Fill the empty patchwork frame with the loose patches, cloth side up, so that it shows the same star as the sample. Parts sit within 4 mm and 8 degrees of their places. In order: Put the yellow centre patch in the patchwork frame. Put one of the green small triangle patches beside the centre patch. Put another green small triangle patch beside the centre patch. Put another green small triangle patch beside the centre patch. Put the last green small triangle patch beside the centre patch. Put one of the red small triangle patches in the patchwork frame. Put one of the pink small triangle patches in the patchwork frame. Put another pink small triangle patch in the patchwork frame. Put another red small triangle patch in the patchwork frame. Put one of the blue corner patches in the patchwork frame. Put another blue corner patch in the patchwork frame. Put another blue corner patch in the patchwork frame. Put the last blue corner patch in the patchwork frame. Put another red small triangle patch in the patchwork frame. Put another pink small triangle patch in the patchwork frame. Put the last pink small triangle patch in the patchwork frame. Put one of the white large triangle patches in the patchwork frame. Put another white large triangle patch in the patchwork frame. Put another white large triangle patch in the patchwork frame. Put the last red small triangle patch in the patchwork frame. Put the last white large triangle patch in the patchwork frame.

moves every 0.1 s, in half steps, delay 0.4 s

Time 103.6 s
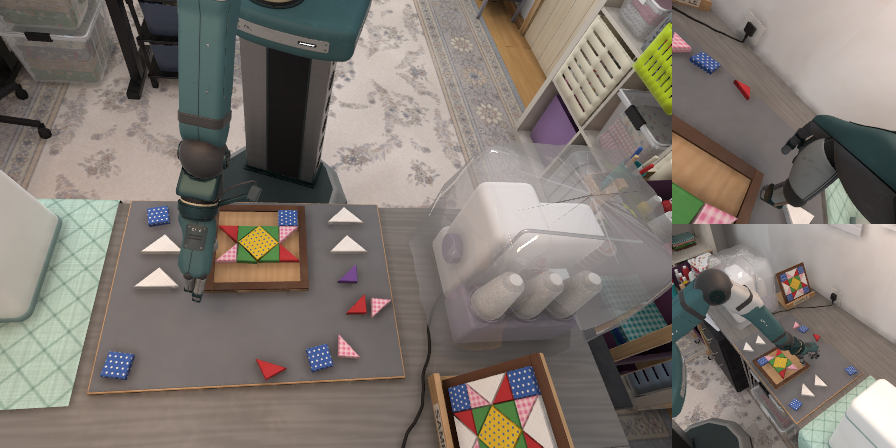C555 R464678333493600495493495400034t515513625i515581625m506544574e472552410

R431512417502500505500
R442524431502498505500
R462532453
R479534475499500502500
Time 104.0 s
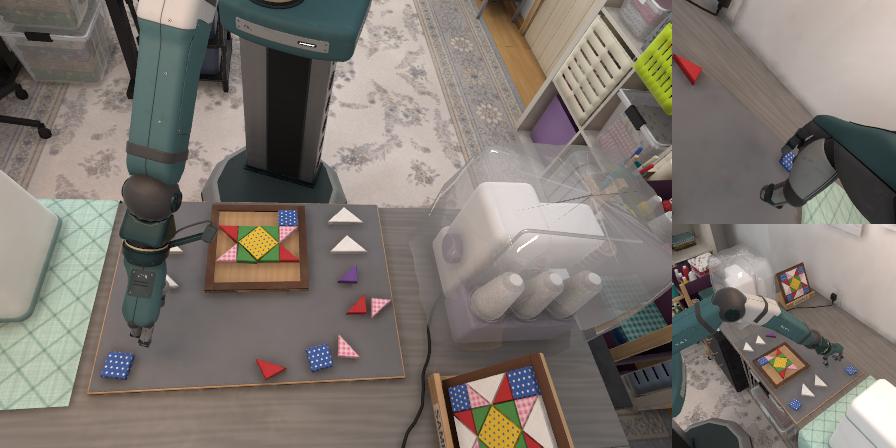C555 R445677310488599500492499400034t515513625i515581625m506544574e465565405

R492524489
hold
hold
hold
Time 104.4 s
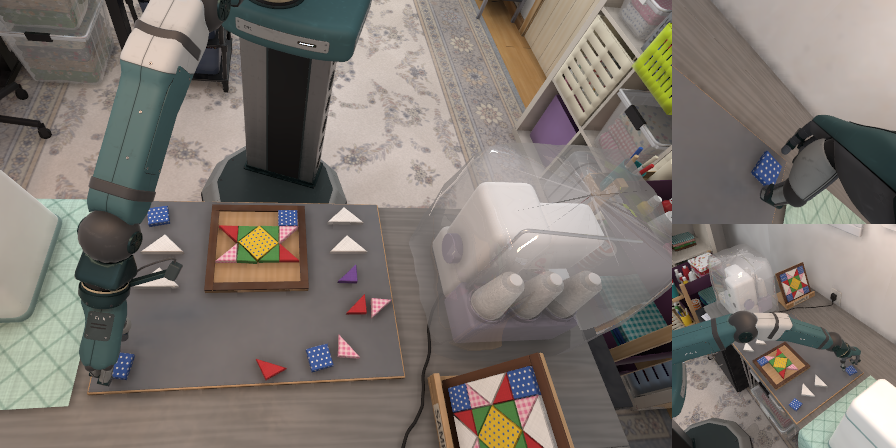C555 R434682298485599502493501400034t515513625i515581625m506544574e460585401

R500516500t500505500i500495500
R500528500498502499500
R500526500t500505500i500495500
R501514498t500505500i500495500
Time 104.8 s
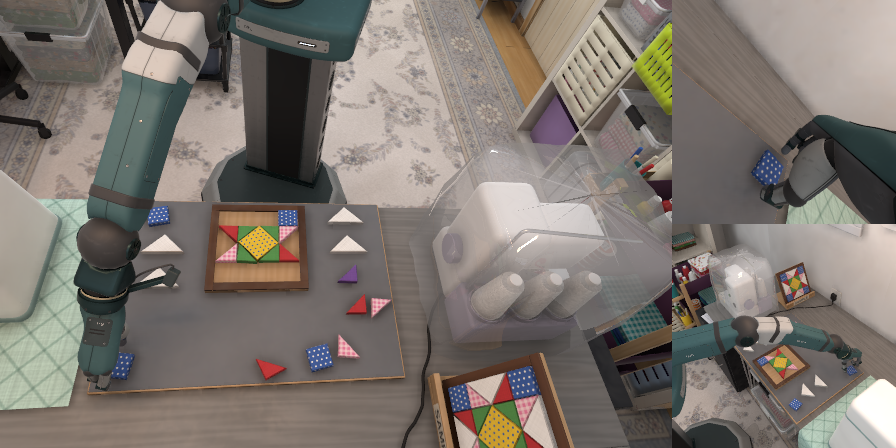C555 R433684297485599501493500400034t515513625i515581625m506544574e460590400

R501504498500500500500i500495500
Rt500504500i500495500
Rt500502499i500498499
Rt500504499i500497499m500500498
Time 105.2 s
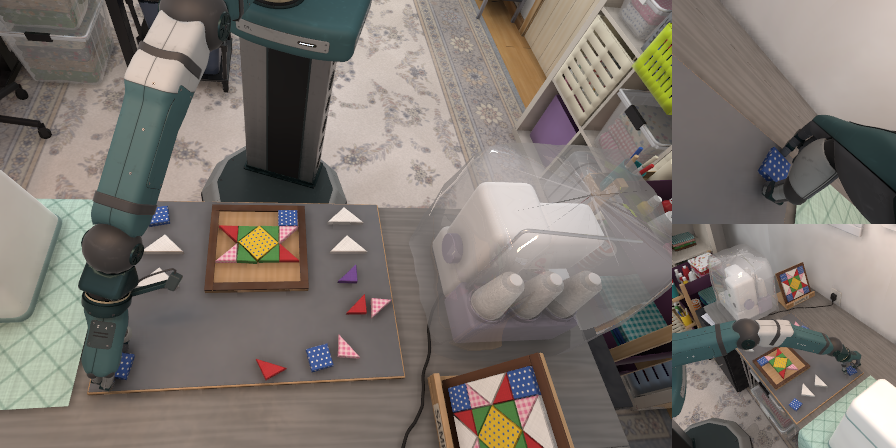C555 R433688297486599501492500400027t515518625i515575625m506544574e460593400

Rt500505499i501495499m500500497
R500500500m500500497
R500484500m500500497
R501468503
R503462504
R508466511
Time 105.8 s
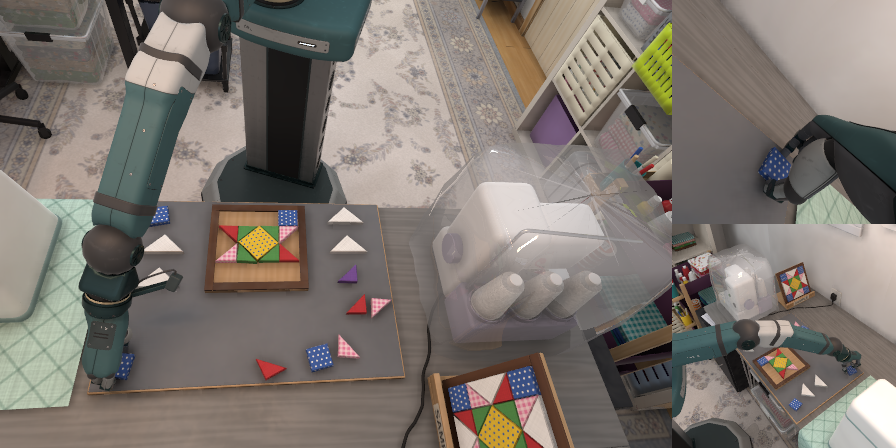C555 R433688297486599501492500400024t515520624i515573625m507544572e460594400

R527470528500498500500
R544474547500496500500
R561484564503494499500
R571496575503492499500
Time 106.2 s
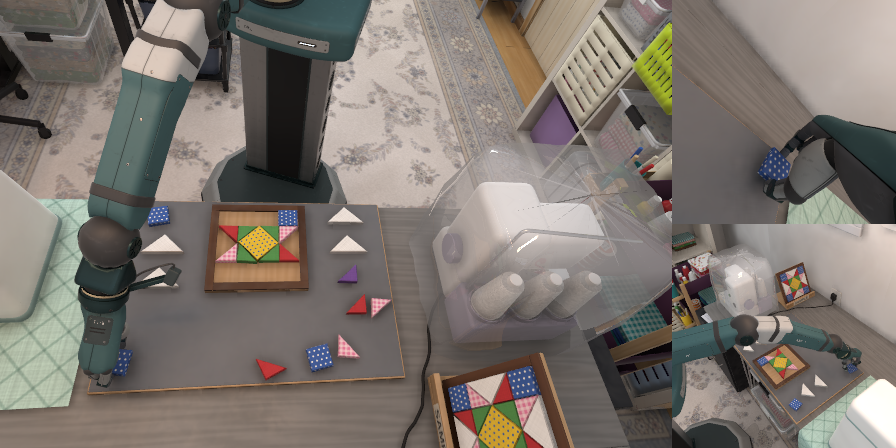C555 R434683297486599501492500400024t515520624i515573625m507544569e460588400

R577502581501492498500
R576502582501492498500
R577502581503490499500
R575504580503490499500
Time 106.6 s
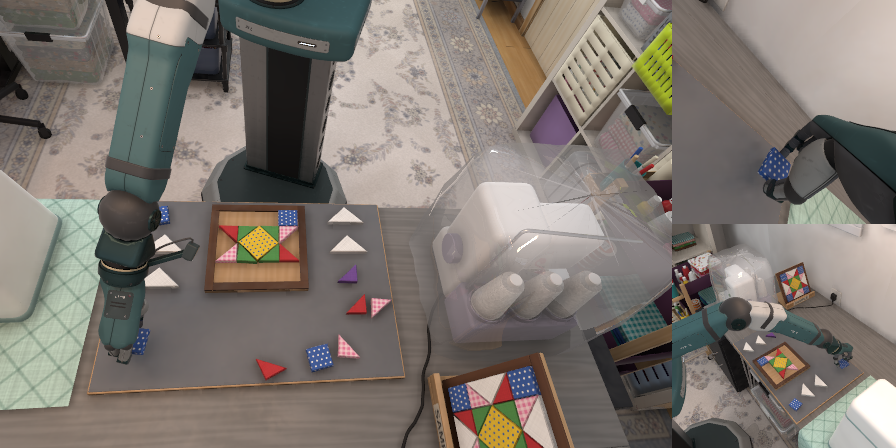C555 R442677306486599500495499400024t515520624i515573625m507544569e464571403

R570510573503490499500
R561514562501492498500
R544522543501494498500
R527526526
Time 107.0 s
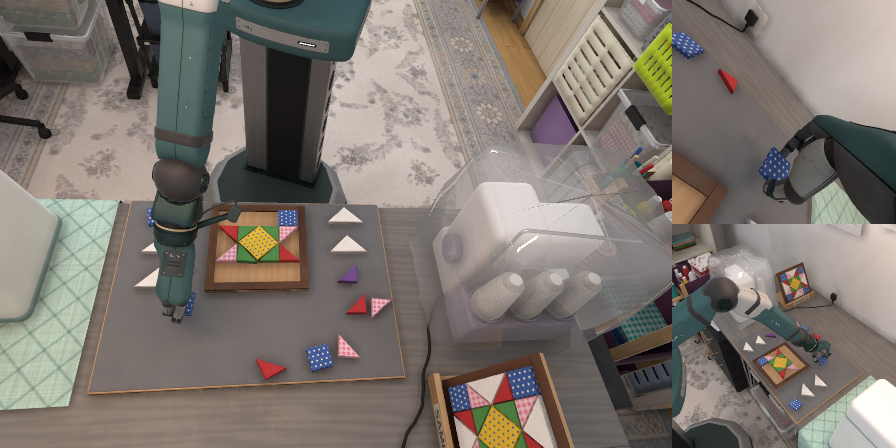C555 R456677321486599499500499400024t515520624i515573625m507544569e470557408

R512520512503498499500
R505508503
hold
hold
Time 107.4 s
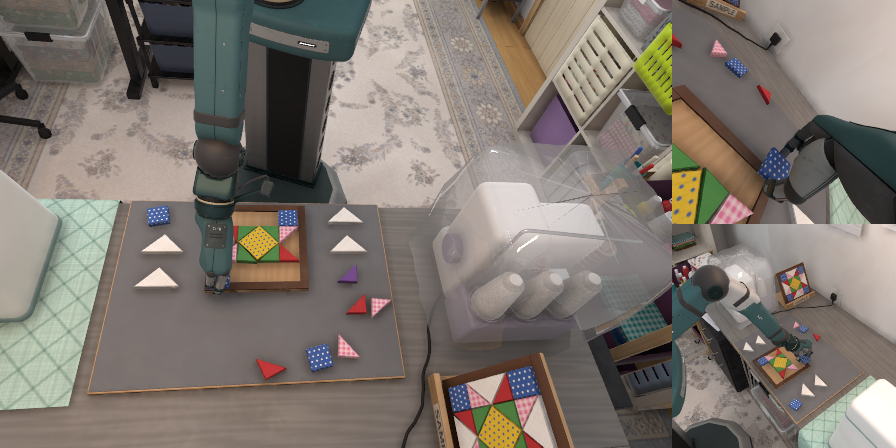C555 R471679337487599498508499400024t515520624i515573625m507544569e476551410

R500508500t501505500i500496500m500500499
R499514502499502497500
R499516502499504497500
R499516502
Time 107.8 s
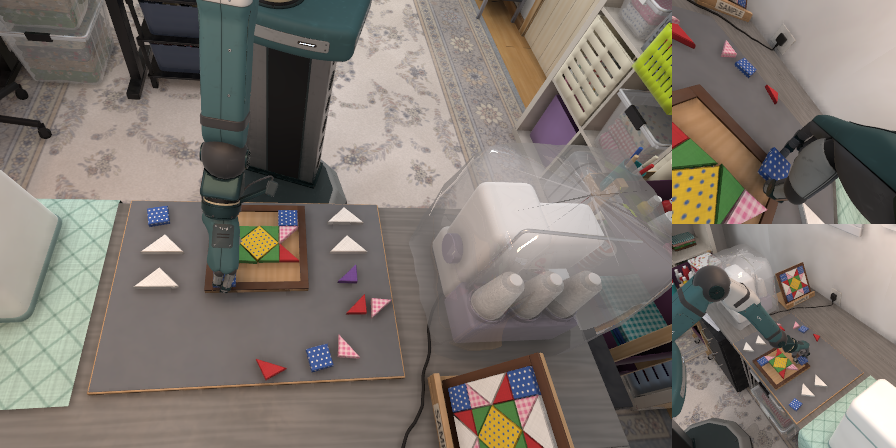C555 R472681338487599499508500400024t515520624i515573625m507544569e476552410

R499510502501502498500
hold
hold
hold
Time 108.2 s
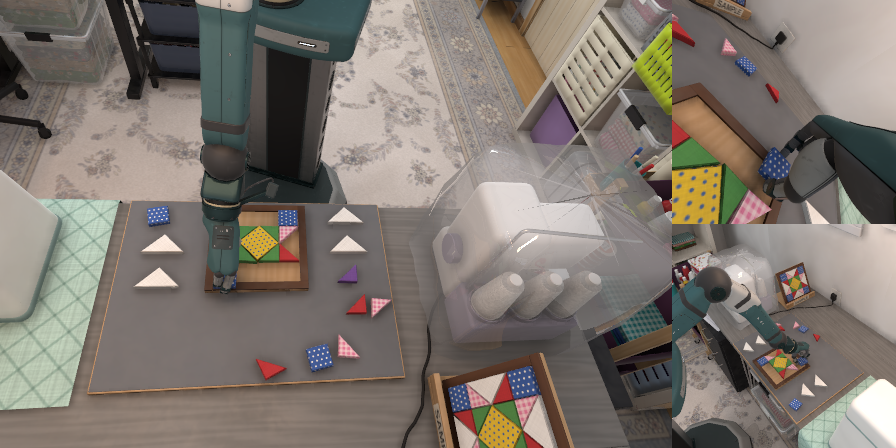C555 R472683338488599499507500400023t515520625i515573626m507544568e476553409

Rt500503499i500496499
Rt500501500i500499500
Rt500499500i500501500
Rt500497500i500504500
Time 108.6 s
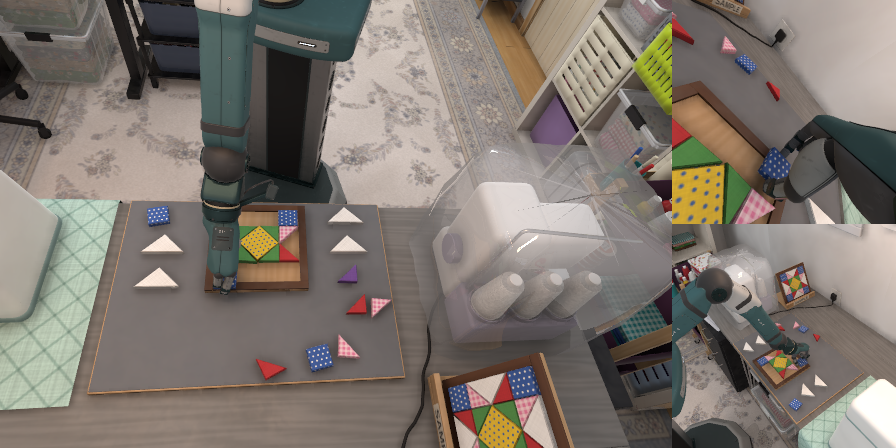C555 R472684339489599500506500400023t515520625i515573626m507544568e476554409

Rt500496500i500505500
Rt500496500i500503500
Rt500498500m500500503
Rm500500504
R501502498502500501500m500500504
R502498496512500499500t500501500m500500503
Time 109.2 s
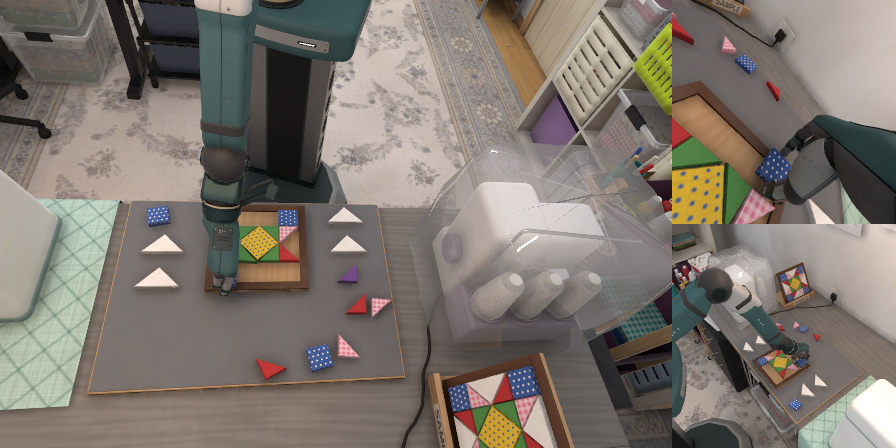C555 R472684339489599500506500400029t515517625i515578626m507544568e476554409

R504496497523500498500i500499500
R502496505
R498498513506500501500
R498500514
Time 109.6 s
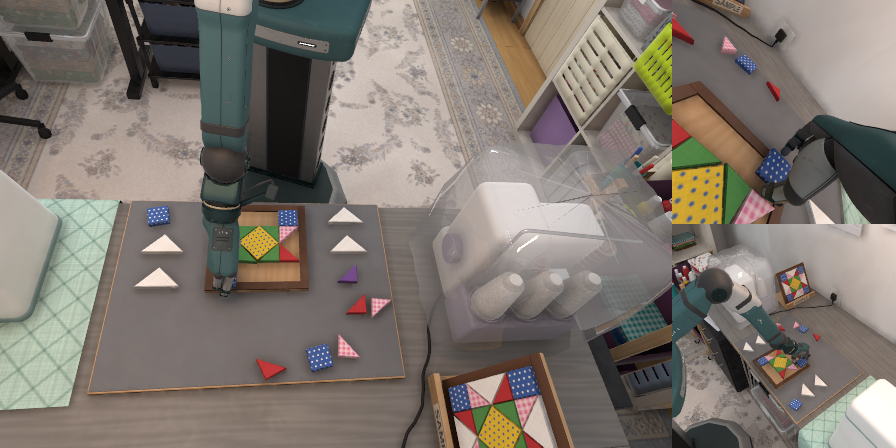C555 R472684339489599501506502400030t515516625i515578626m507544572e476554409

R498502514
R498504513
R498502513
R499502511
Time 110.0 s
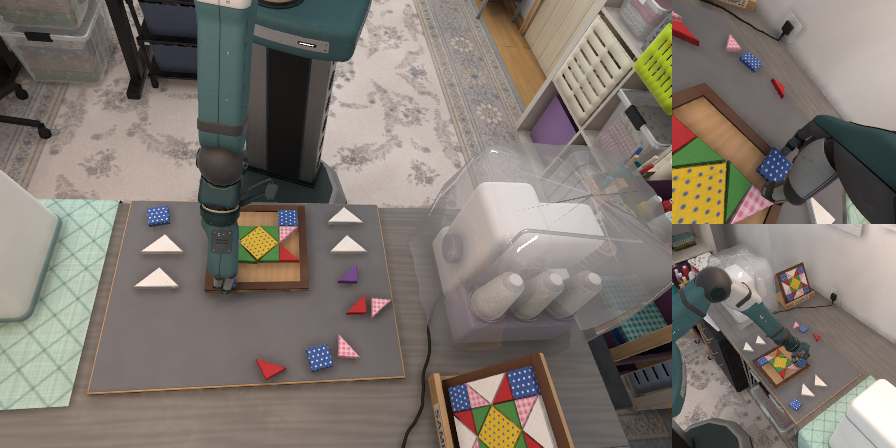C555 R473683340490599511506511401029t515516625i515577626m507544574e476553409

R499502506
hold
R500500500
R499490497
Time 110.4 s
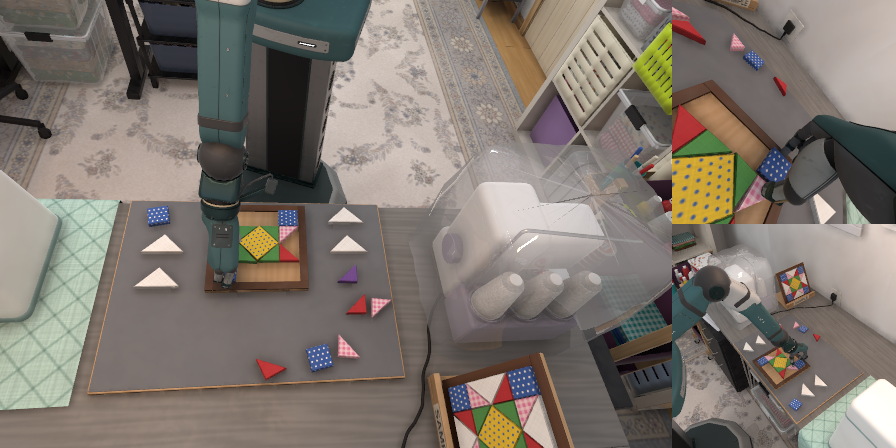C555 R472683343490599511506511401029t515516625i515577626m507544574e476552410

R500484496
R500488496
hold
hold
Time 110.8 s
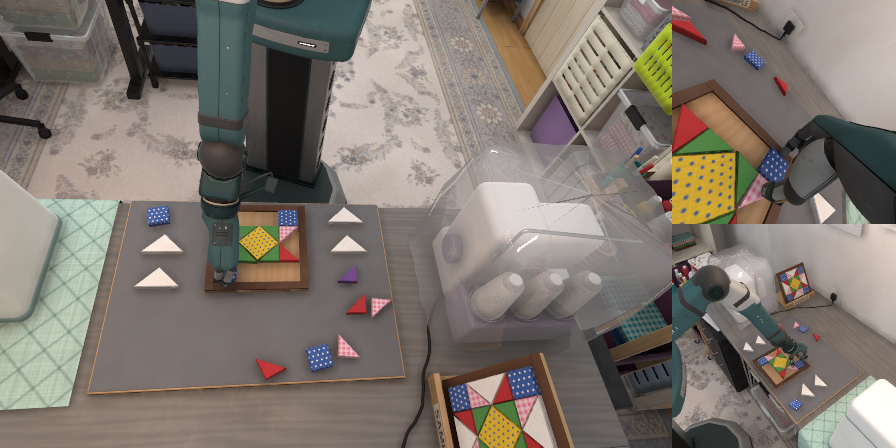C555 R472683343490599511506511401029t515516625i515577626m507544574e476552410

hold
R510492494500498500500t500496500i501504500
R524484482498496499500
R543486465496492498500i500503500
R561494449496488500500
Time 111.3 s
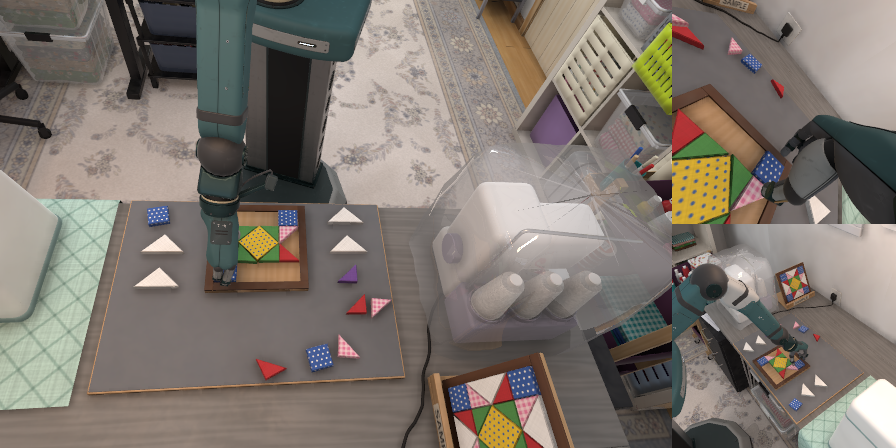C555 R472680343490599511506511401029t515516625i515577626m507544574e476550411

R578500437496486500500
R588502431494486499500
R591502428492486498500
R591502428493488497500
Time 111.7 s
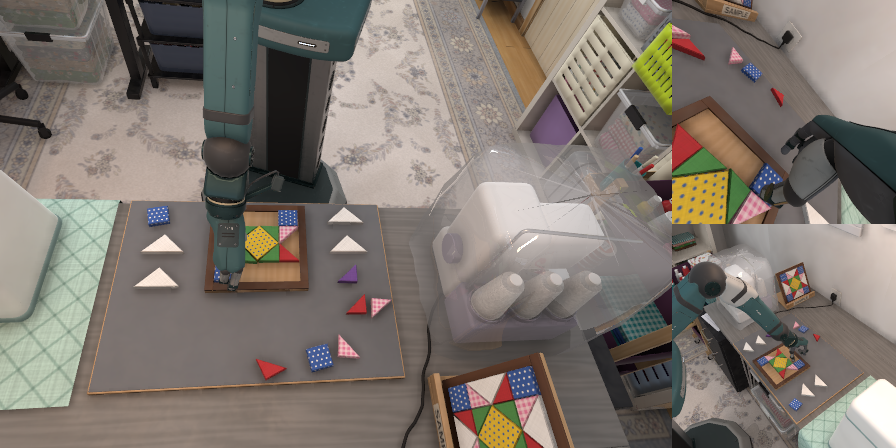C555 R477678339490599509509510401034t515513625i515581626m507544574e479550411

R591502428493488497500
R591504430493488497500
R584512435495490497500
R569522447495492497500
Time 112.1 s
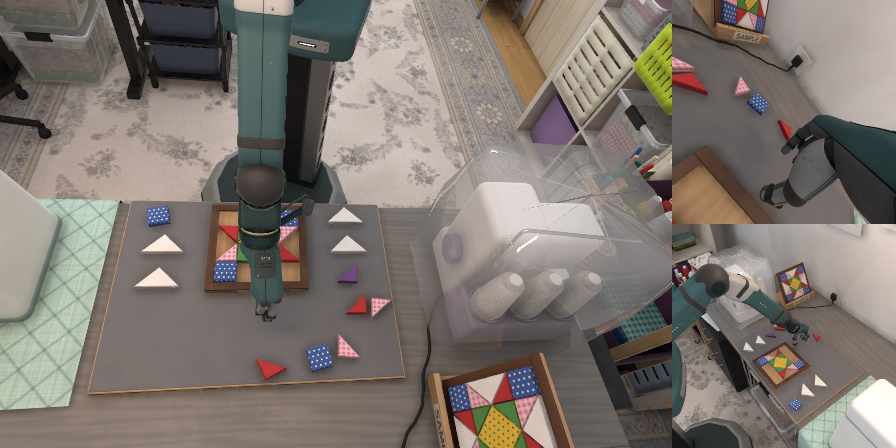C555 R494677324489599504520506402035t515513625i515581626m507544574e487557407

R546532464495494497500
R526534483
R510522494
hold
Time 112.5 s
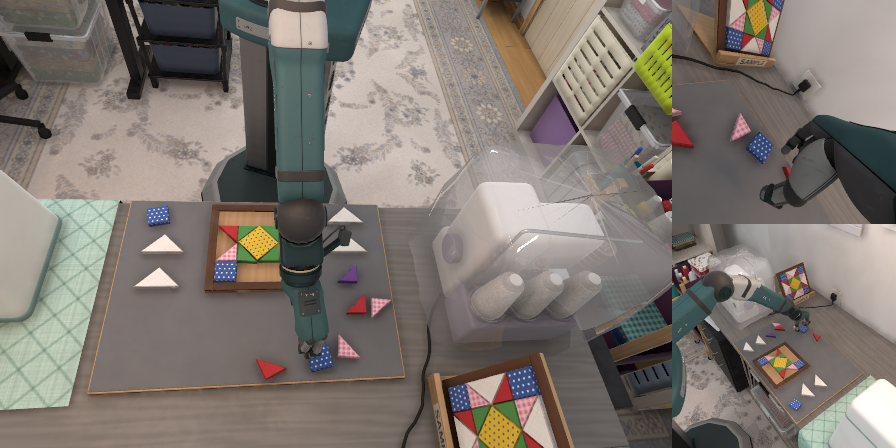C555 R513678309491600500528503404035t515513625i515581626m507544574e495569402

hold
hold
R500518500t500506500i500495500
R500530500
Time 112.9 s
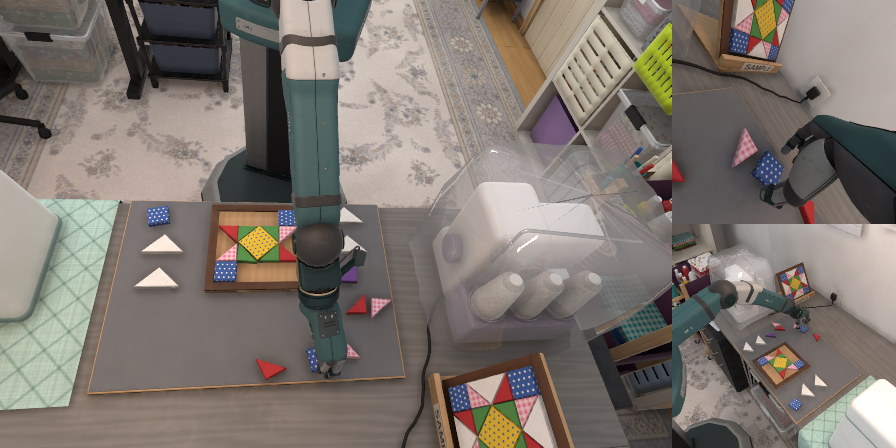C555 R520684304491600498530501405035t515513625i515581626m507544574e498578400

R500526500i500495500
R499512502t500505500i500494500
R499504502i500494500
Rt500505500i500494500
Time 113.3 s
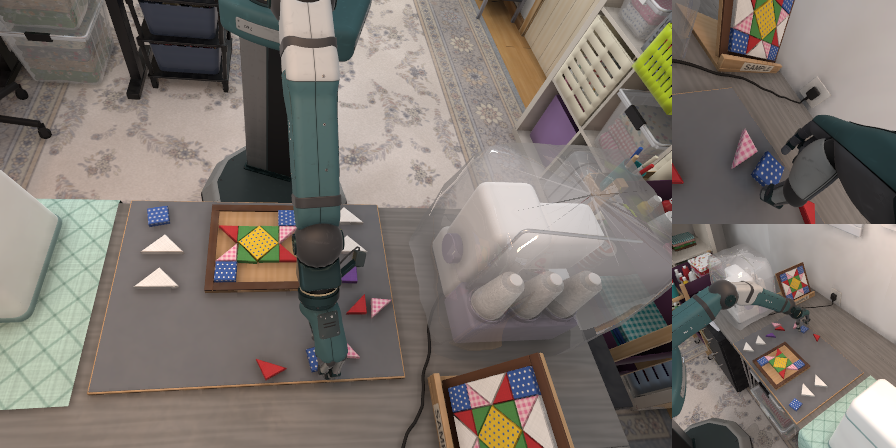C555 R520684304492600497530500405035t515513625i515581626m507544574e498579400

Rt500503499i500496499
R498502499501502498500t500504499i501496499m500500498
R496502498503518488500m500500497
R495502497505534476500m500500497
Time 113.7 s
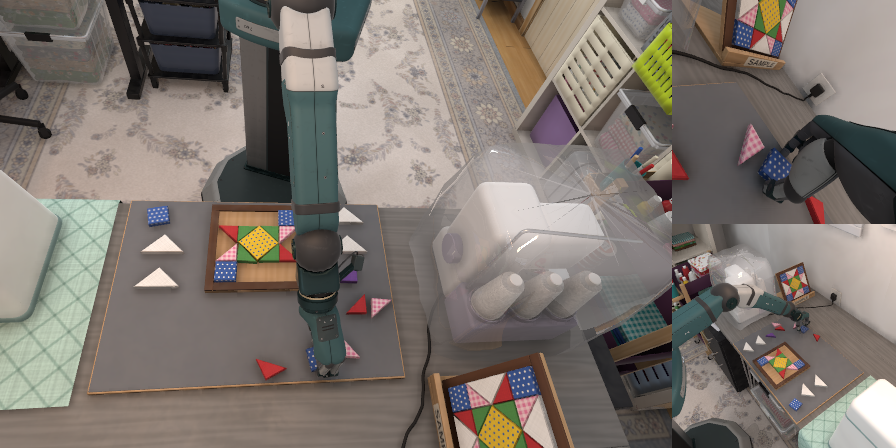C555 R520688304492600497530500405024t515519625i515573626m507544574e498582400

R496502498504526482500m500500497
R498498499
R499484502
R499468502
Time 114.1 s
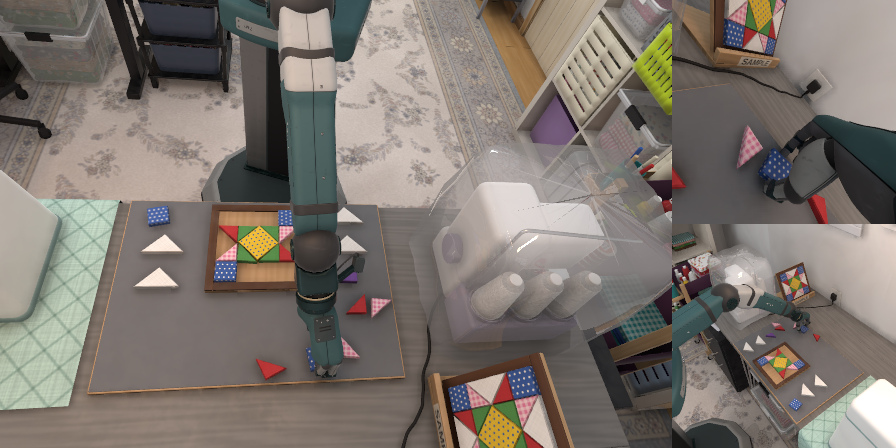C555 R520688304495600499525500403024t515520625i515572625m507544572e498582400

R497460507
R492460516500502500500
R481468544
R467478575500502500500
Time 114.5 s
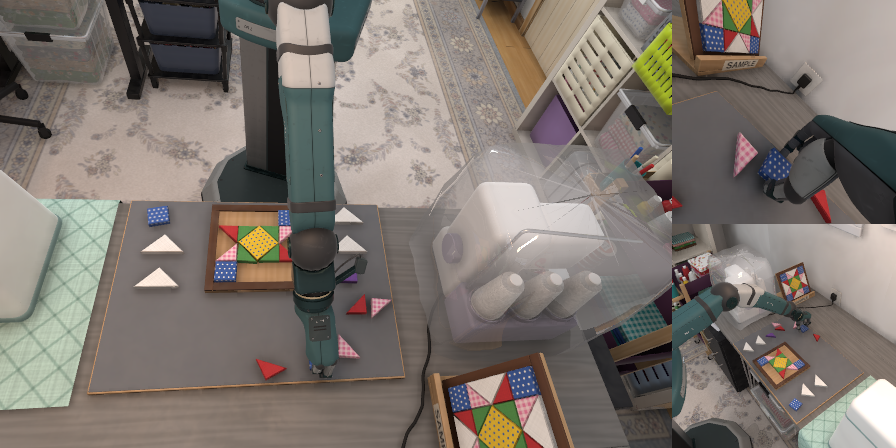C555 R519687304503600501514500401024t515520625i515573625m507544569e498580400

R455490600500504500500
R449500613502504501500
R451506609502504501500
R457512595502504501500
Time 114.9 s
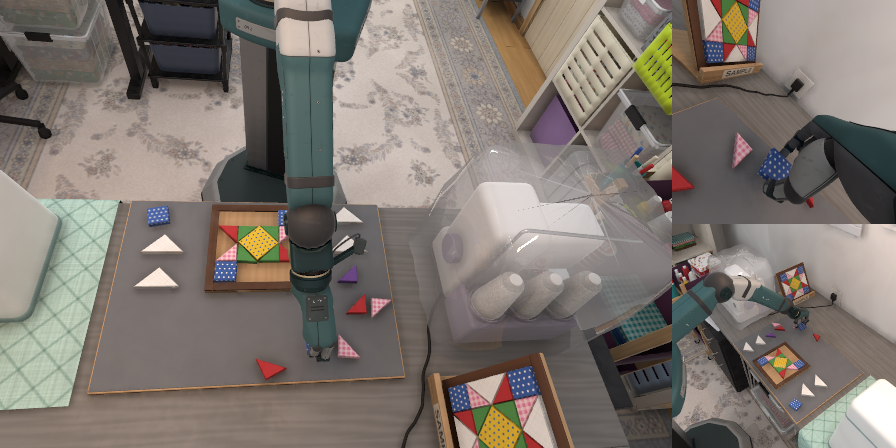C555 R516678310503600500513500401024t515520625i515573625m507544569e496569403

R470522568502504501500
R480528542
R491522520
hold
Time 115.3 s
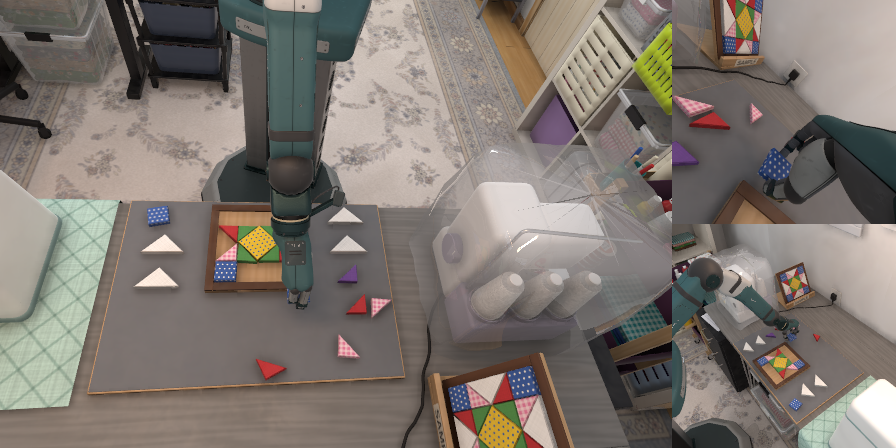C555 R506677333503600499510499400024t515520625i515573625m507544569e492553409

hold
hold
R498508499t502504499m500500499
R498514499501502498500
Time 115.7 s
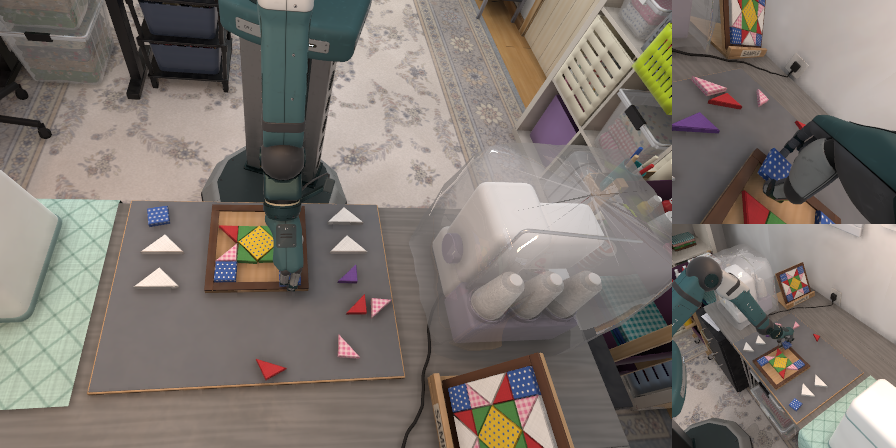C555 R503681341503600500508500400024t515520625i515573625m507544569e491551410

R500516500
R500514500
R500510500
hold
Rt499504500
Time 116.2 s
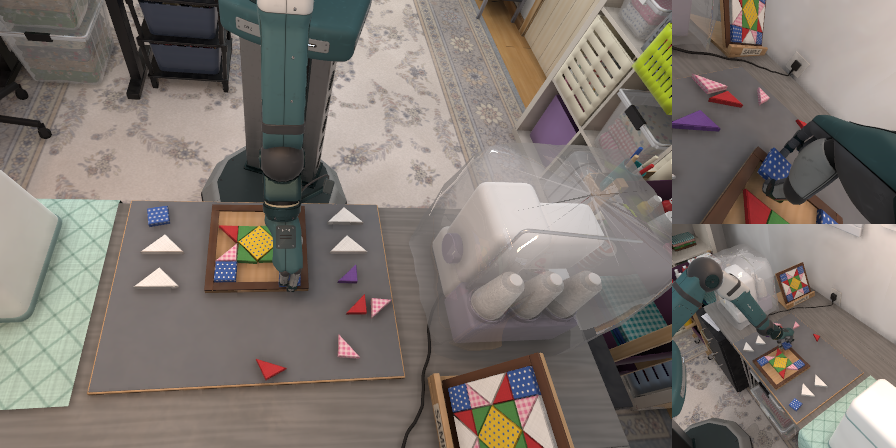C555 R503682341503600500508500400024t516520624i515573625m507544569e491552410

hold
Rt499503500i500497500
Rt500501500i500499500
Rt501499500i500501500
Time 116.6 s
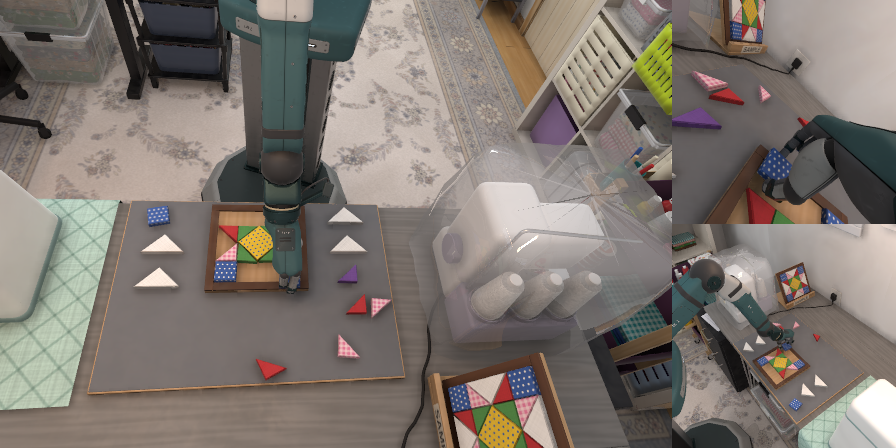C555 R503684341503600500507500400024t517520624i515573625m507544568e491554409

Rt501497500i500503500
Rt501496500i500504500
Ri500504500
Rt499499500m500500503
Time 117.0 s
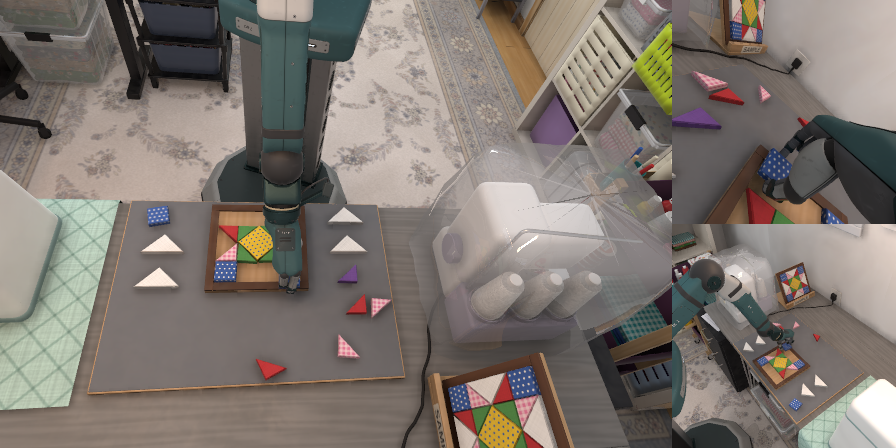C555 R503684341503600500507500400024t516519625i515573626m507544568e491554409

Rm500500504
R500502500503500499500t499500500m500500505
R501498498511500501500
R500496500519500502500
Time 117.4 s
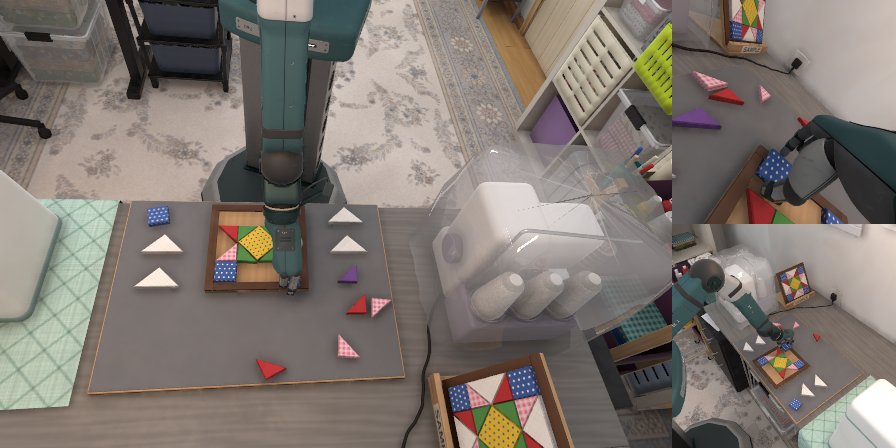C555 R503684341503600500507500400030t517516625i515577626m507544568e491554409

R501496507517500501500
R499498515
R499502517
R498502514
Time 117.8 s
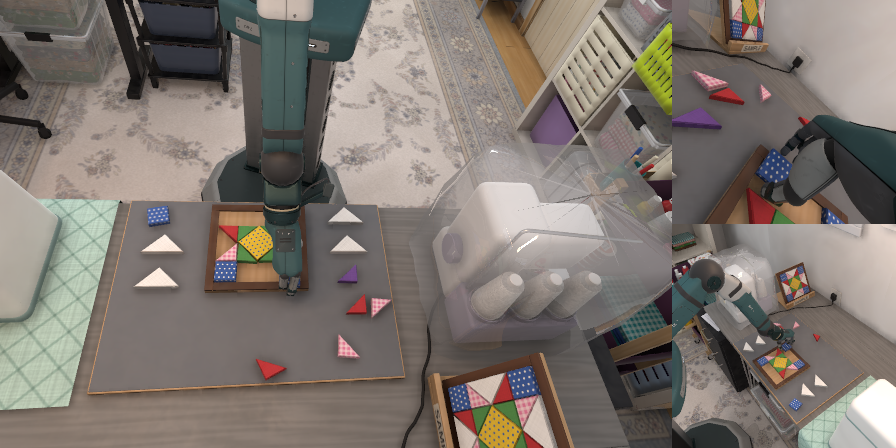C555 R503684341503600504507503400031t516515625i515578626m507544573e491554409

R498502513
R500502513
R499502511
R499502506
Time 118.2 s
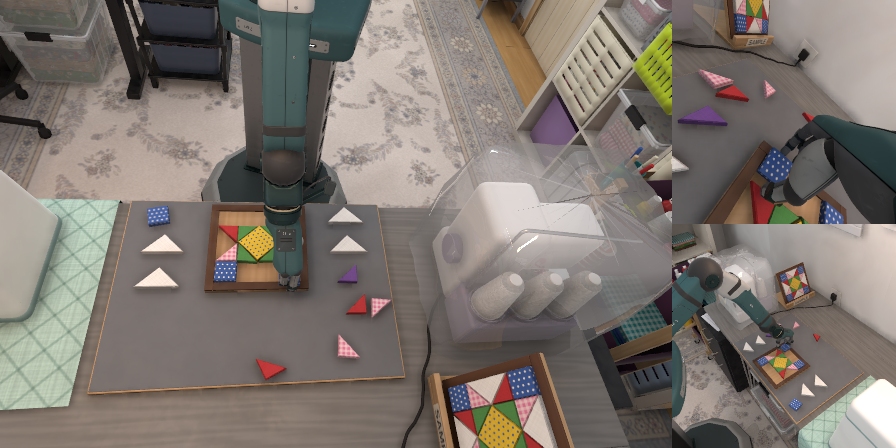C555 R503683344502599511507511401031t516515625i515578626m507544574e491552410

hold
R500500500
R502490496
R501482494
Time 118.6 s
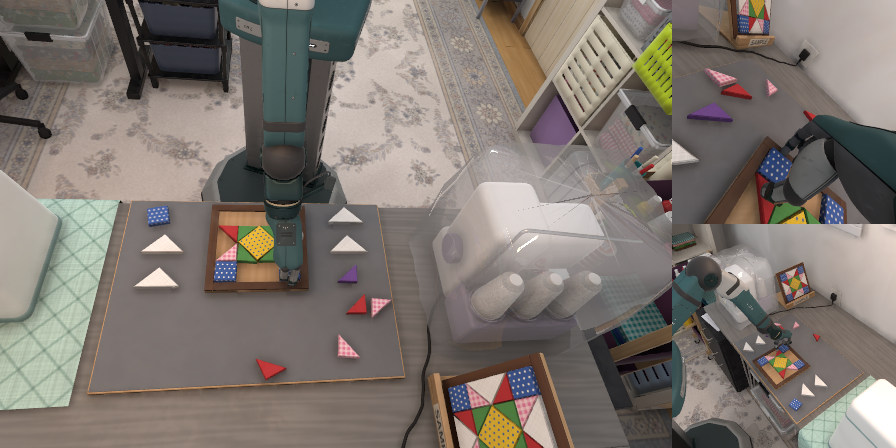C555 R503683346502599511507511401031t516515625i515578626m507544574e491551411

R500488496
hold
hold
R488490506499498502500t499497500i500503500
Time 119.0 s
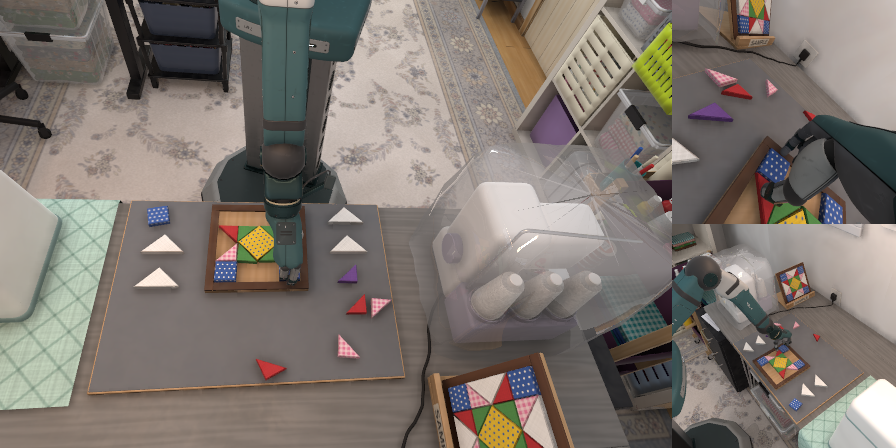C555 R503683346502599511507511401031t516515625i515578626m507544574e491550411

R472482513497496505500
R448486522496494509500
R426494529497494512500t500499500
R407500538495492515500
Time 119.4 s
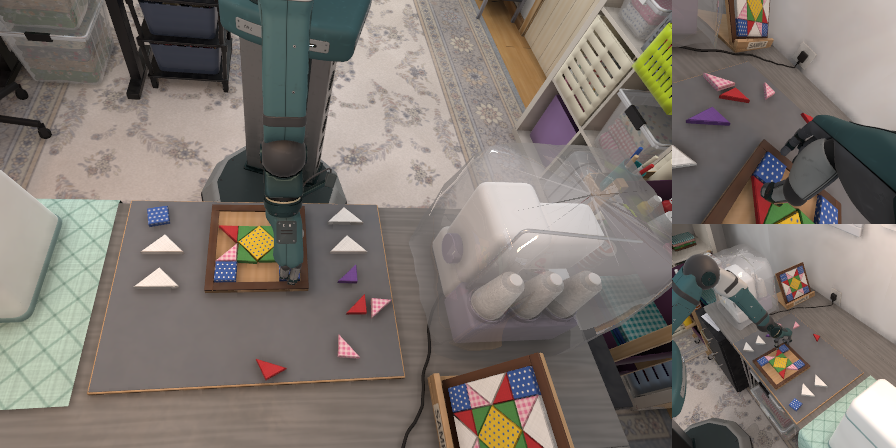C555 R503681346502599511507511401031t516515625i515578626m507544574e491549412

R395502544493492519500
R390504545492492521500
R388502545492494521500
R387504546492494523500
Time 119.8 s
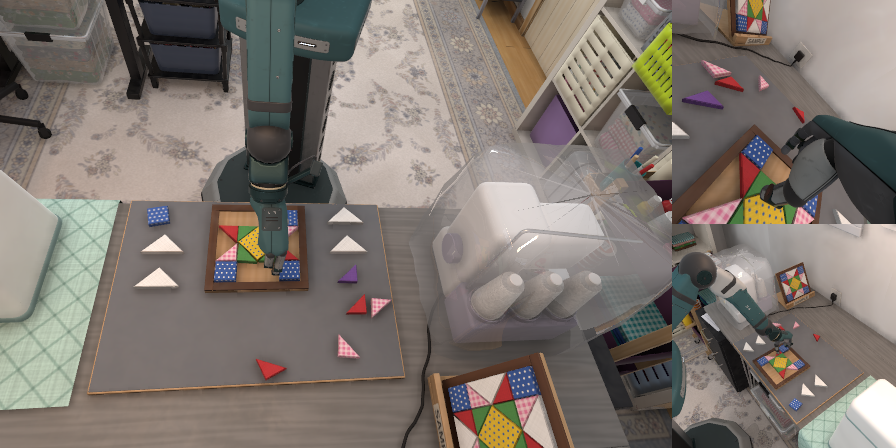C555 R493677350496600509510509401035t515513625i515581626m507544574e486545414

R387504546493494525500
R387504546492496527500
R389506547492498527500
R400514543492498527500
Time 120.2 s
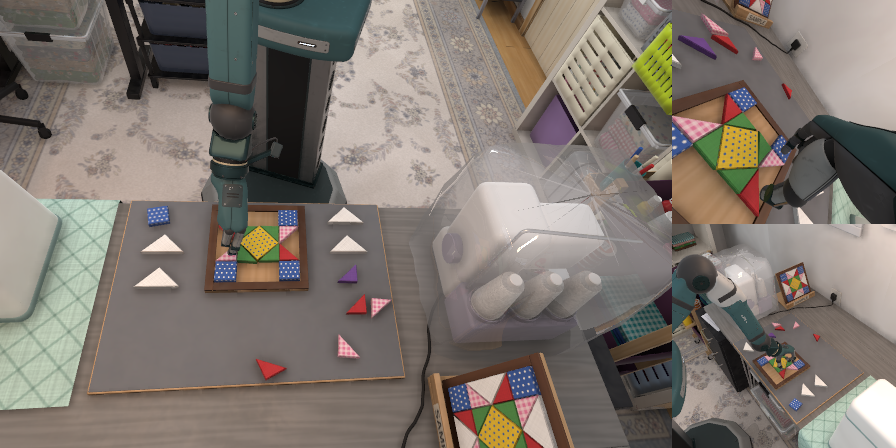C555 R473677358483599503514506401035t515513625i515581626m507544574e475542417

R417524536493498525500
R442534524496500518500
R467536513498500510500
R486524507
